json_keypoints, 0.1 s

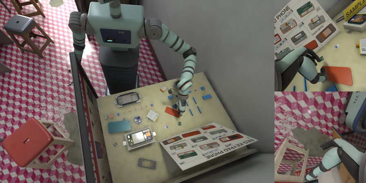R 185 -491 469, 81 -52 -27, 3 50 -87, 81, tips 13 -10 103, 18 89 104, 3 90 105. L 509 426 885, 4 -13 -99, -95 -33 0, 12, tips 14 -22 90, 15 -57 91, 5 -37 62. Base. Camera 789 121 1759, -42 4 -91, -3 100 6
{"right": {"points": [87.7, -429.6, 500.9, 184.0, -516.4, 512.2, 186.7, -466.4, 424.9], "thumb": [12.6, -10.3, 103.3], "index": [17.8, 89.0, 104.3], "middle": [3.4, 89.6, 105.3]}, "left": {"points": [504.2, 441.0, 1003.8, 494.5, 420.6, 884.9, 524.4, 430.9, 884.9], "thumb": [14.5, -22.4, 90.3], "index": [14.6, -56.7, 91.2], "middle": [5.5, -36.6, 62.5]}, "base": [0.0, 0.0, 0.000]}

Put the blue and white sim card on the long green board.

{"right": {"points": [87.6, -429.6, 500.6, 183.9, -516.3, 512.1, 186.8, -466.4, 424.8]}, "left": {"points": [552.3, 415.5, 1000.5, 543.1, 395.0, 881.5, 573.4, 405.3, 881.7], "thumb": [14.5, -21.9, 90.7], "index": [14.5, -56.3, 91.4], "middle": [5.5, -36.9, 62.0]}, "base": [0.1, -0.1, 0.000]}
